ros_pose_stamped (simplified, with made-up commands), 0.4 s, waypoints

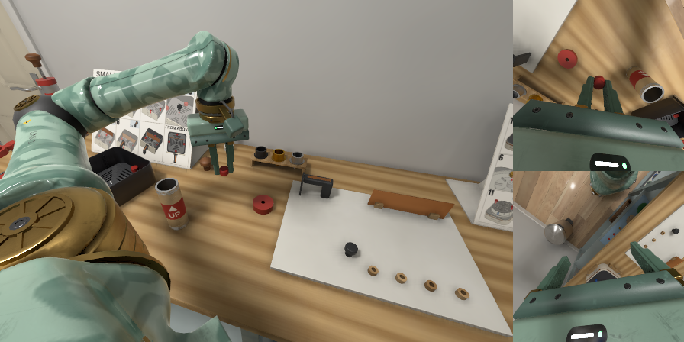R 347 -222 349, 0 0 -100, 0 100 0, 110. L 328 417 165, 0 -1 -100, -91 42 -1, 19. Base. Head 52 37. Camera 143 68 450, 49 62 -61, 78 -62 0
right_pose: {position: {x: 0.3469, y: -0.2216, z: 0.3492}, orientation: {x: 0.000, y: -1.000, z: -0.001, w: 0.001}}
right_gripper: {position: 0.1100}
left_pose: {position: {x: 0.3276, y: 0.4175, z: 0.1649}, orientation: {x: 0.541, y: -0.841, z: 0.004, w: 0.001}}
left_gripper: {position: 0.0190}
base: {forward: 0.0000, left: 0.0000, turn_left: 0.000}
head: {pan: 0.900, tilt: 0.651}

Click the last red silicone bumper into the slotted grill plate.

right_pose: {position: {x: 0.3467, y: -0.2218, z: 0.3493}, orientation: {x: 0.000, y: -1.000, z: 0.000, w: 0.000}}
left_pose: {position: {x: 0.2409, y: 0.5402, z: 0.1883}, orientation: {x: 0.650, y: -0.760, z: 0.004, w: -0.001}}
left_gripper: {position: 0.0004}
